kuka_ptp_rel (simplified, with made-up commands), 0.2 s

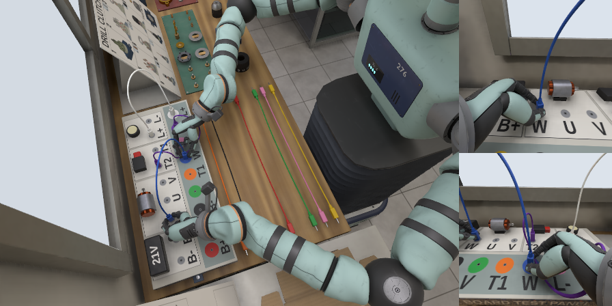R joints 68 47 -64 101 41 -59 134, 618 -50 46, 22 65 -73, 94 -34 -1, 3, tips 11 29 104, 14 52 105, 5 37 57. L joints 73 50 -67 84 46 -41 122, 692 112 49, 27 -66 -71, -93 -38 0, 2, tips 14 -32 103, 13 -54 106, 6 -38 53. Torso joints 181. Base. Camera 589 328 746, -11 -44 -89, -95 30 -3

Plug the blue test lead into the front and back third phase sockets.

R: PTP_REL {A1 0.04, A2 -0.05, A3 -0.03, A4 -0.18, A5 0.04, A6 0.13, A7 -0.10}
R: GRIP(14.0)
R: SET_thumb({thumb_x 1.4, thumb_y -3.1, thumb_z -0.1})
R: SET_index({index_x -0.1, index_y 1.6, index_z -0.2})
L: PTP_REL {A1 -0.01, A2 0.05, A3 -0.04, A4 -0.10, A5 0.10, A6 0.15, A7 -0.17}
L: GRIP(3.4)
L: SET_thumb({thumb_x 0.8, thumb_y 1.2, thumb_z -0.7})
L: SET_index({index_x -0.2, index_y -1.1, index_z -0.8})
